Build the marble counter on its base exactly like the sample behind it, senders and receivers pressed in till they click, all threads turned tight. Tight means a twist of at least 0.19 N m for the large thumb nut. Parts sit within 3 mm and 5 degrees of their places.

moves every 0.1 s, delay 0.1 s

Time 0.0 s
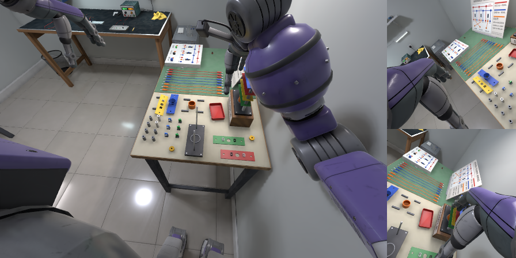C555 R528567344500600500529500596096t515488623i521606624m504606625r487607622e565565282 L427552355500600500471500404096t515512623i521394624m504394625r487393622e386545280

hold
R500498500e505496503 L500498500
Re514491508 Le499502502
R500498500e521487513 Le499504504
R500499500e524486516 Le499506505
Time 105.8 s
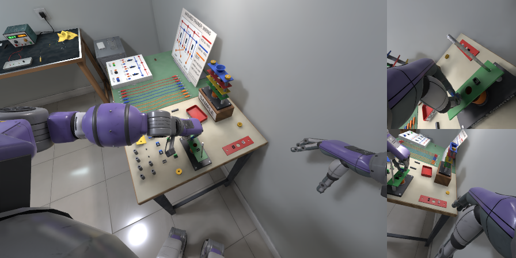C555 R581600286483599497486500599096t515488623i521606624m504606625r487607622e622526200 L499630332495597525407505463000t519463624i516441625m507455563r489457556e408564296

L501501500500509501500t503470486
L500502501500517501500
L500502501500514500500
Lt501470486i507531484
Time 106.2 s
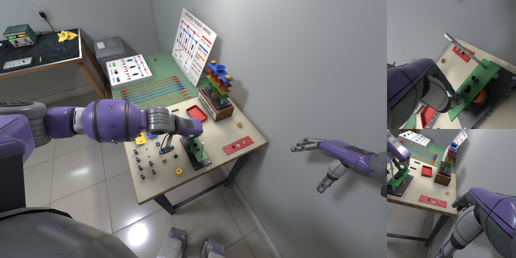C555 R581600286483599497486500599096t515488623i521606624m504606625r487607622e622526200 L499630332498596526402504478000t520463624i516441625m507455563r489457556e408560299

L500500499499496500500
L500500499499490500500
L501500499500491500500
hold
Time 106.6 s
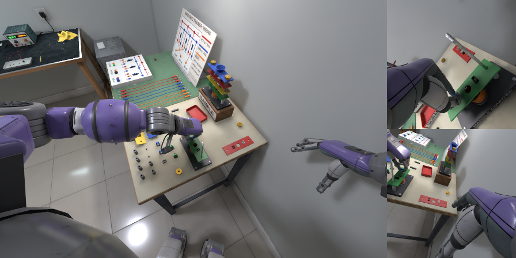C555 R581600286483598497486500599096t515488623i521606624m504606625r487607622e622526200 L499630332496597525405504470000t519463624i516441625m507455563r489457556e408562297

hold
Lt501470486i507532483
L500500500500502500500
L500501500500510500500
L500502501500517500500
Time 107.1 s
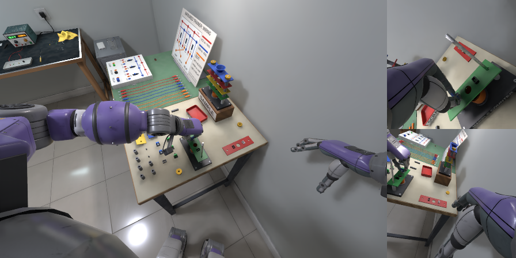C555 R581600286483599497486500599096t515488623i521606624m504606625r487607622e622526200 L499630332496597526404504472000t518463624i516441625m507455563r489457556e408561298

L500501501500513500500
L500501501499504500500t500470486
L500500500499495500500
L500499499500490500500
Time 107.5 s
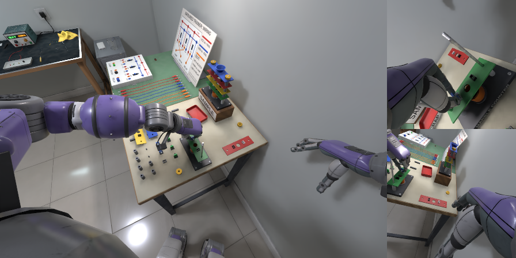C555 R581600286483599497486500599096t515488623i521606624m504606625r487607622e622526200 L499630332500597526401504485000t518463624i516441625m507455563r489457556e408559299

L500499499500492499500
hold
hold
Lt500477490i505525488
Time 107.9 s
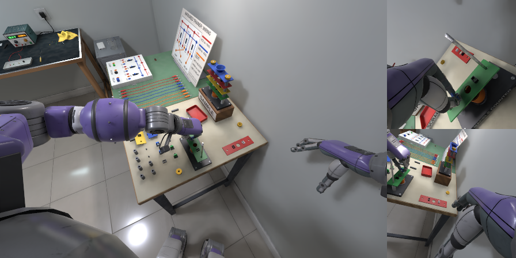C555 R581600286483599497486500599096t515488623i521606624m504606625r487607622e622526200 L499630332498597525403504476000t517463624i516441625m507455563r489457556e408561298

L500501500t500492497i502509497
Lt500501500i500499500
L500500500t500501500i500499500
Lt500501500i499499500
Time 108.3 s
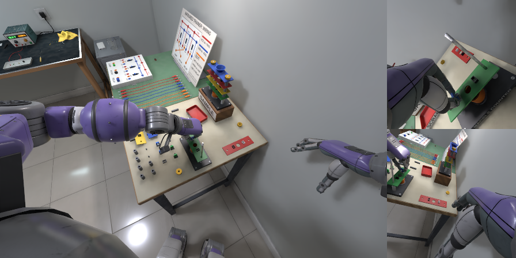C555 R581600286483599497486500599096t515488623i521606624m504606625r487607622e622526200 L499630332498597525403504476003t517465624i516439625m507455563r489457556e408561298

L500497500500499501500t500502500i499498500
L500488499t500507500i500495500m500500502r500501501
L499479494499500500500t499508500i500493500m500499504r500501505
L491485478495497499500t499506500i500496500m500500505r501503506e486489495
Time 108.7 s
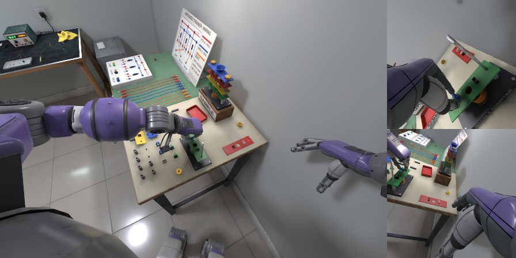C555 R581600286483599497486500599096t515488623i521606624m504606625r487607622e622526200 L499628332497597525403504476007t517468624i515437625m507455563r489457556e408560298

L482498464491494499500m500502507r501502507
L469511468490493498500
L459518484489493498500m499500502r500500503
L457521510488492498500m499500502r500500502
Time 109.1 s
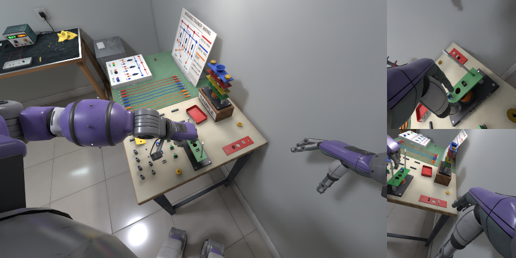C555 R581599286483598497486500599096t515488623i521606624m504606625r487607622e622526200 L490626320498599514405503468014t516474624i515432626m507457571r490460564e397555291

L463521529489492498500m500500502
L476524530493495498500m500500502
L488529519496497499500m500500502
L496527507
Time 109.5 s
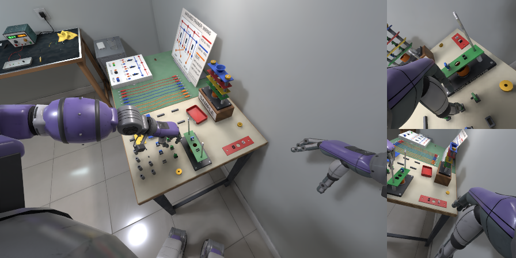C555 R581599286483599497486500599096t515488623i521606624m504606625r487607622e622526200 L478635328500600502408500460015t516474624i515432626m506457573r490460566e395552291

L499521502
L500511500
hold
hold
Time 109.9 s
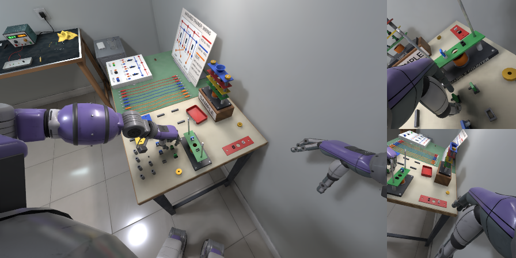C555 R581599286483599497486500599096t515488623i521606624m504606625r487607622e622526200 L477643329500600500409500459015t516474624i515432626m506457574r490460566e398556292

hold
Lt499496500i500505500
L500500500500501500500
Lt500496500i500506500
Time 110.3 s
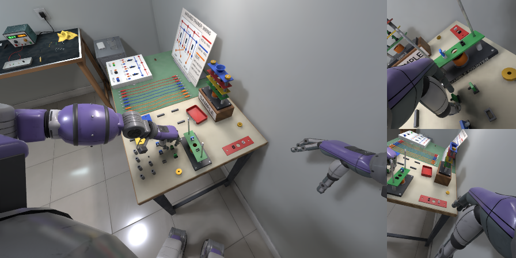C555 R581599286483599497486500599096t515488623i521606624m504606625r487607622e622526200 L477643329500600500409500459010t515471624i515436626m506457574r490460566e398556292

L500500500500500500500t500496500i500506500
Lt500496500i500506500
Li501506500
Lt500501500i500502499
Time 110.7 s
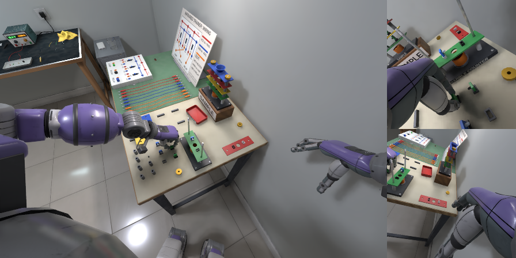C555 R581599286483599497486500599096t515488623i521606624m504606625r487607622e622526200 L477643329500600500409500459004t515468624i516441626m506457574r490460566e398556292

Lt500494498i501508497m500500499r500500499
Lt501487496i502513495m500500497r500500497
Lt502482494i503516494
L500498500m500500497r500500497
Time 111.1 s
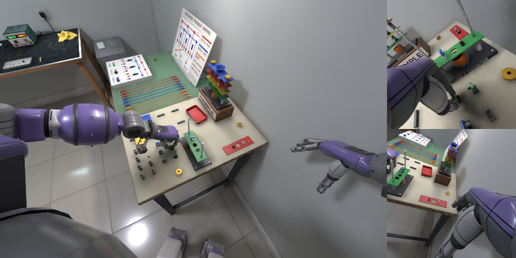C555 R581600286483599497486500599096t515488623i521606624m504606625r487607622e622526200 L477643329500600500409500459002t515467624i516443625m506456572r490460563e398556292

L500489499i503516494m500500497r500500497
L502477496m500500497
L510468486m500500497r500500497
L519464477
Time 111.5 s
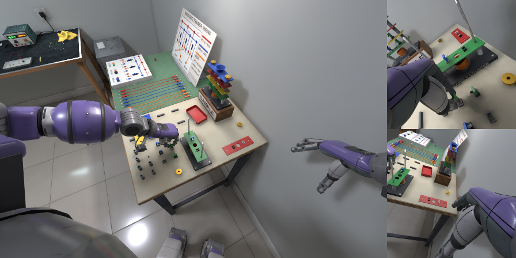C555 R581599286483599497486500599096t515488623i521606624m504606625r487607622e622526200 L477637328500600500409500459002t515466624i517443626m506456569r490460561e397554292

L527465471500501500500m500500497r500499497
L532469471e505500505
L539478483m500500497r500499498e517508515
L545486496
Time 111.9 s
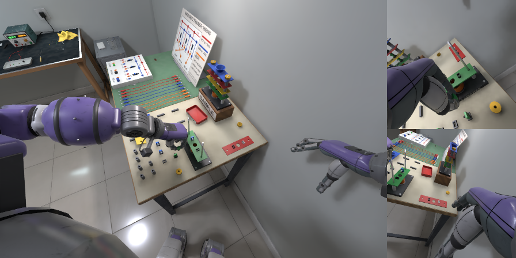C555 R581600287483599497486500599096t515488623i521606624m504606625r487607622e622526200 L491623317500600501409500460002t515466624i517443626m506456565r490459557e398554293

L542499506499501500500
L534505511t503485495m500499498r500499499
L519511509
L508513504
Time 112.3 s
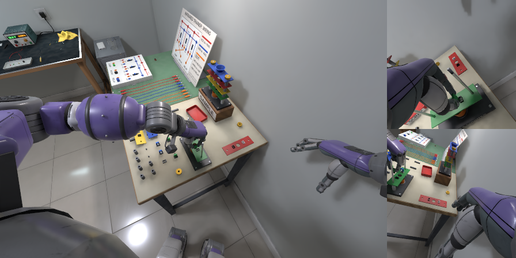C555 R581600286483599497486500599096t515488623i521606624m504606625r487607622e621526200 L505624320500600500408499460002t515466624i517443626m506455563r490458556e410560300

L501510501
L500504500
hold
hold
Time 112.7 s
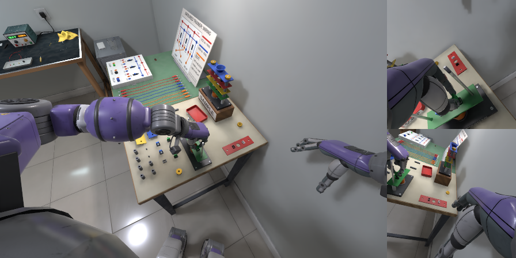C555 R581600286483599497486500599096t515488623i521606624m504606625r487607622e622526200 L505627320500600500408500460002t515466624i517443626m506455562r490458556e411562300

L500501501500497500500
L500502501500494500500
L501503501
L501504500
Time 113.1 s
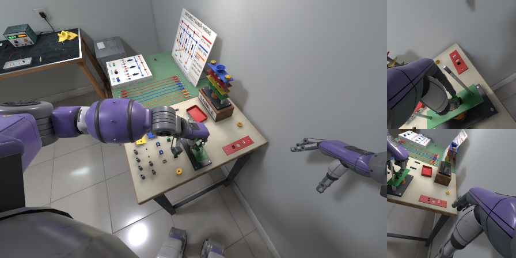C555 R581600286483599497486500599096t515488623i521606624m504606625r487607622e622526200 L505627320500600500410500456002t515466624i517443626m506455562r490458556e411563299

L500505500500501500500
L499504501
L498505502500502499500
L497505502500502499500
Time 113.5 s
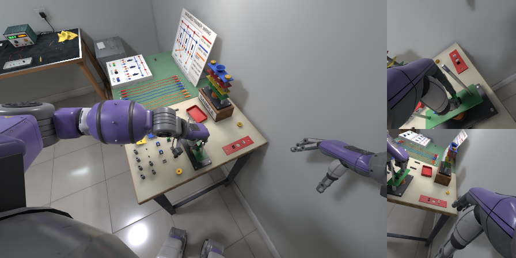C555 R581600287483599497486500599096t515488623i521606624m504606625r487607622e622526200 L505628321500600500410500457002t516466624i517443625m506455562r490458556e411563299

hold
hold
L498504501
hold
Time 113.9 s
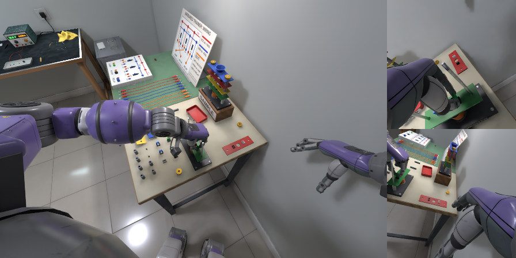C555 R581600287483598497486500599096t515488623i521606624m504606625r487607622e622526200 L505629321501600500409501458002t516466624i517443625m506455562r490458556e411563299

Lt503481493i503520491m500500501r500499500
L498504502500500502500t504471488i505529485
Lt504470486i506531483
L499504502499500503500t504469486
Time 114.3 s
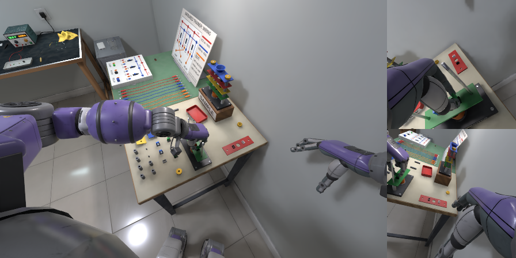C555 R581600287483598497486500599096t515488623i521606624m504606625r487607622e622526200 L505629321500600500409500458002t517466624i516444625m506455563r490457556e411563299

L499504501499500503500
L499504501
hold
hold
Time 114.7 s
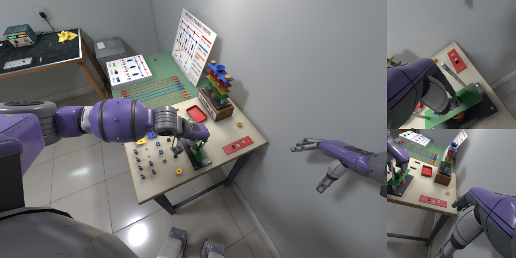C555 R581600287483599497486500599096t515488623i521606624m504606625r487607622e622526200 L505629321498600499409498458001t517466624i516444625m506455563r490457556e412563300

L497505501500500499500
L497507501501500498500
L496508501502500497500
L495508501502500497500t502470486m500500499
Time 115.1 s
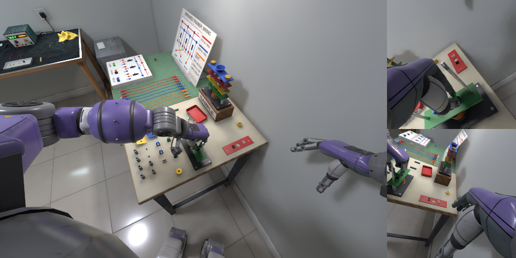C555 R581600287483599497486500599096t515488623i521606624m504606625r487607622e622526200 L505630321501600500409501459001t518466624i516444625m506455563r490457556e411563299

L496508502
L496508502
L497508502500499501500
hold
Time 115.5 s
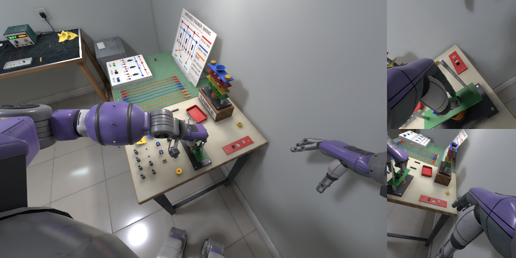C555 R581600287483599497486500599096t515488623i521606624m504606625r487607622e622526200 L505630321504600501409504459001t518465623i516443625m506455562r490457556e410563298

hold
hold
L497508502
hold
Lt501470486
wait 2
L497509503
hold
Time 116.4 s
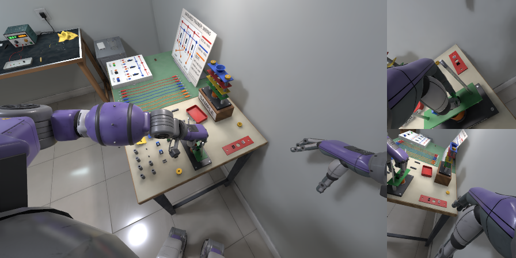C555 R581600287483599497486500599096t515488623i521606624m504606625r487607622e622526200 L505630321504600501409504459001t517465623i516443625m506455562r490457556e410564298

L497509502
hold
hold
L498503500499502502500
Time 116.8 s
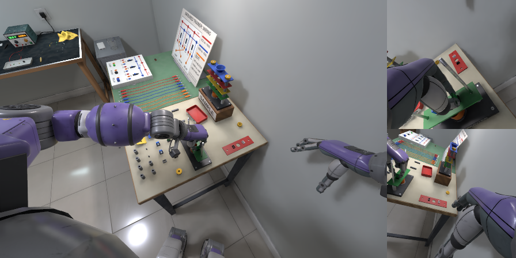C555 R581600287483599497486500599096t515488623i521606624m504606625r487607622e622526200 L505631321503600501409504458001t517466623i516444625m506455562r490457556e410564298

L499500499499504503500
L501500499499505502500
L501500498499505502500
L500499499500502501500
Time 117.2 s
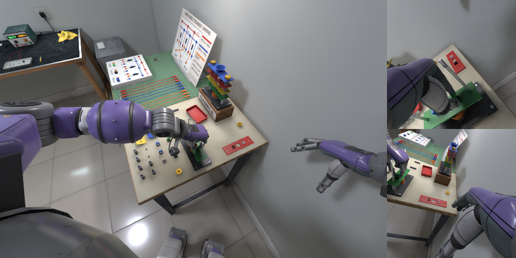C555 R581600286483599497486500599096t515488623i521606624m504606625r487607622e622526200 L505630320501600500407501464001t517466623i516443625m506455562r490457556e411562300

L500499501500498501500
hold
hold
hold
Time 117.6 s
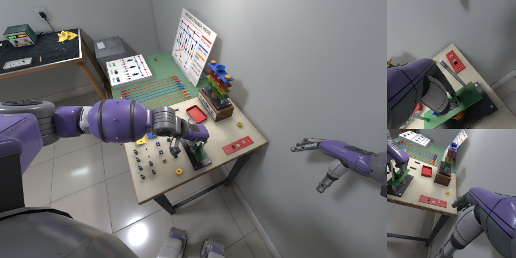C555 R581600286483599497486500599096t515488623i521606624m504606625r487607622e622526200 L505630321500600500407500462001t516466624i516443625m506455562r490457556e411563300

L500500500500499500500t501484494i503517493
Lt501500500i500501500
Lt500501500i500499500
Lt500501500i500498500
Lt500501500
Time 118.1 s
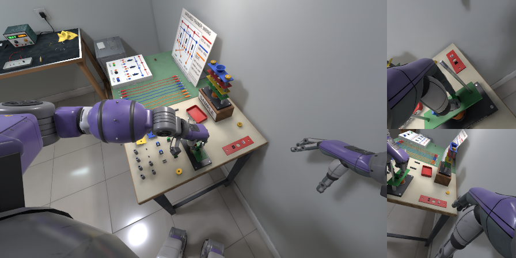C555 R581600286483599497486500599096t515488623i521606624m504606625r487607622e622526200 L505630321500600500408500461005t517468624i516442626m506455562r490457556e411563300

L500498499t500502500i500498500
L499488499t499507500i499492500m500501504r500502504
L495478499499502500500t499506500r500501505
L480474497495504498500t499503500m500501508r500501505
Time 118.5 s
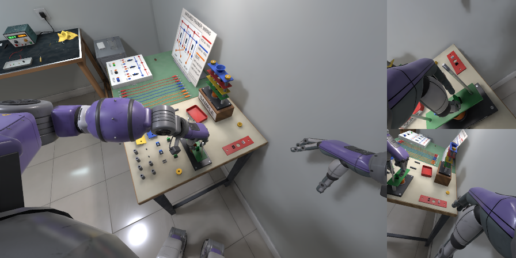C555 R581600286483599497486500599096t515488623i521606624m504606625r487607622e622526200 L504625320500600500407500462013t516474624i515435626m506456565r490458559e410560300

L463478494492507497500m500500504r500501505
L451486491489509497500m500500503r500501505
L447493490488510497500m500500502r500501504
L446499491488509496500
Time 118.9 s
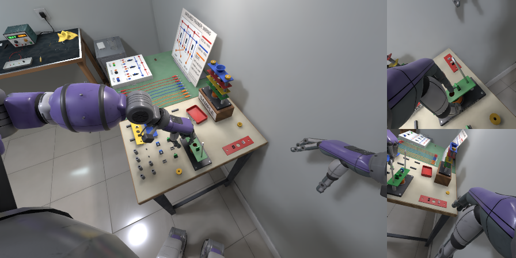C555 R581600287483598497486500599096t515488623i521606624m504606625r487607622e622526200 L490619317503599488404499472015t515474624i515432626m507457570r490459565e399550296

L446504492487510496500m500500502
L447512492487510497500m500500502
L452520492487510498500m500500502
L460532493487510498500m500500502
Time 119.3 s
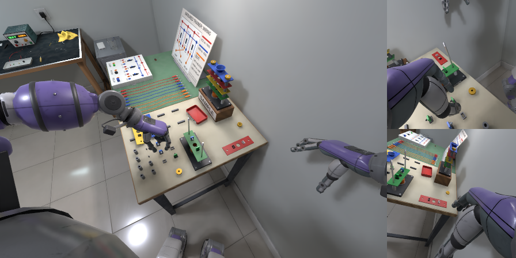C555 R581600286483598497486500599096t515488623i521606624m504606625r487607622e622526200 L465622313504595469401500487014t515474624i515432626m507457572r490460566e389544286

L468541494489509499500e510518508
L481542496493506500500e513520510
L490537498496503500500e513519508
L497528499
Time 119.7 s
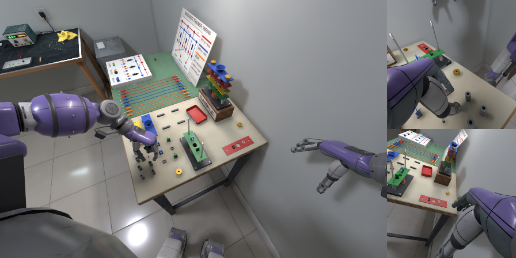C555 R581599286483599497486500599096t515488623i521606624m504606625r487607622e622526200 L456638311502591458400501496014t515474624i515432626m507457574r490460566e394551289

L498521500
L500511500
hold
hold
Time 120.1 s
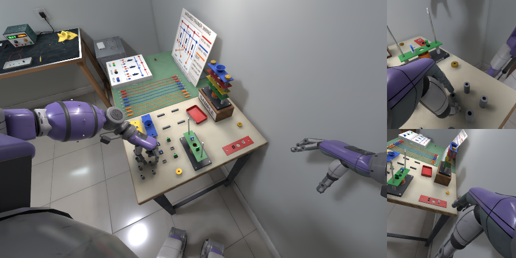C555 R581600286483599497486500599096t515488623i521606624m504606625r487607622e622526200 L456644311502590457400500496014t515474624i515432626m507457574r490460566e396555290

hold
L500499501500501501500t500498501i500504500
Lt499496501i500506500
Li500506500
L500500500501500500500t500494500i501506500
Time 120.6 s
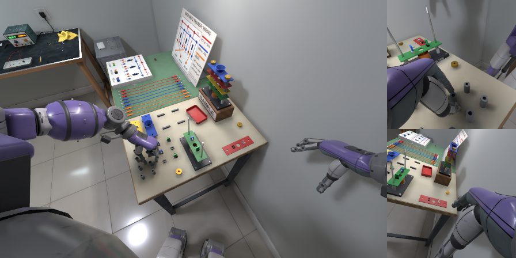C555 R581600286483599497486500599096t515488623i521606624m504606625r487607622e622526200 L456643311501591457400500497011t515472625i515435626m507457574r490460566e396555290

Lt500494500i501506500
Lt500494500i501506500
Li500505500
Lt501494498i501506498
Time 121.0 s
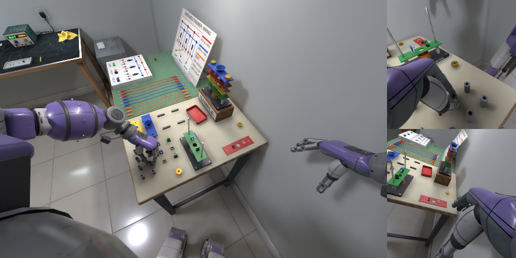C555 R581600286483599497486500599096t515488623i521606624m504606625r487607622e622526200 L456643311501591458400500497002t515467625i516441626m507457574r490460566e396554290

Lt501490496i502511495m500500498r500500497
Lt502486495i503514494m500500497
L500498500i502513495m500500497r500500497
L500488501m500500497r500500497
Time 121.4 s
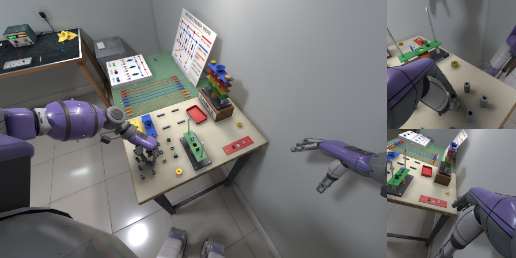C555 R581600286483599497486500599096t515488623i521606624m504606625r487607622e622526200 L456643311501591458400500497001t515466624i516443625m507457572r490460564e396554290

L503476503m500500497
L512466509500499500500m500500497r500500497
L522462516499498500500
L529462523499497500500m500500497r500499497
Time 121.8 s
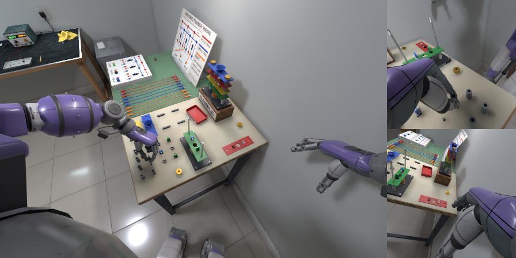C555 R581600286483599497486500599096t515488623i521606624m504606625r487607622e622526200 L459633314501591458400500496001t515466624i516443625m507457568r490460560e394550291

L533463526500497500500
L534465526500497500500e515494520
L535464526500497500500m500499497r500499498e517493521
L535465526500497500500e519494521
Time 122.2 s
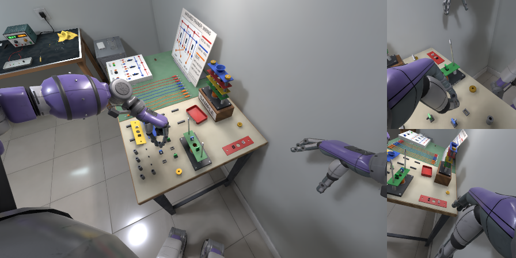C555 R581600286483599497486500599096t515488623i521606624m504606625r487607622e622526200 L472618324503591458400499492001t515466624i516443625m507457565r490459557e400547298

L535466526500497499500e521495521
L535467527500497499500
L533468526500497500500
L530474523500497500500
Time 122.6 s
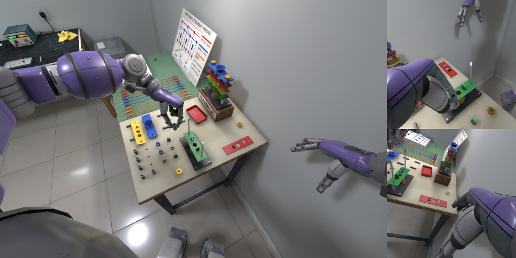C555 R581600286483599497486500599096t515488623i521606624m504606625r487607622e622526200 L487604335505591458401500488001t515466624i516443625m507456563r490458556e410545307

L525484519
L515498511
L506508504501499500500
L500510501
